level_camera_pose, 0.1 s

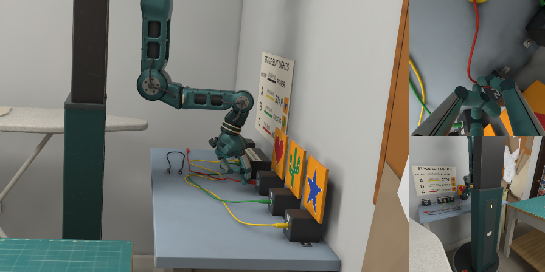R 148 456 1530, 37 93 5, 92 -37 10, 16, tips 0 30 105, 9 5 150, -8 5 149. Base. Camera 491, 2 21 98, 100 -7 0
R537614632537593505592463510016t500500500i500500500m500500500 B500500500

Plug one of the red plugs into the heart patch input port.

R538614633537593505592463510013i485491489m515491489
